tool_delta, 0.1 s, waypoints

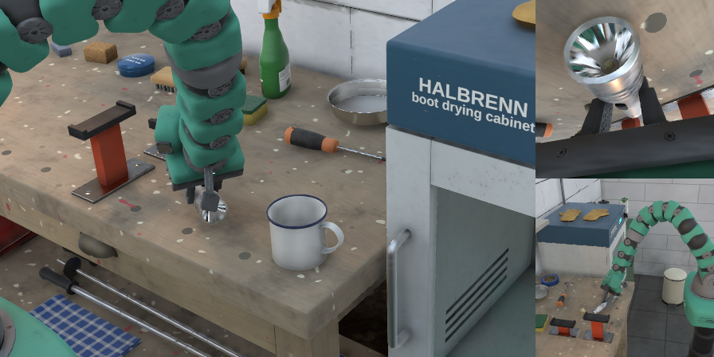R -164 735 1229, -18 84 52, -94 0 -33, 29. Camera 769, -4 50 86, 100 8 0

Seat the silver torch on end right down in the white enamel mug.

R488489437499522498471
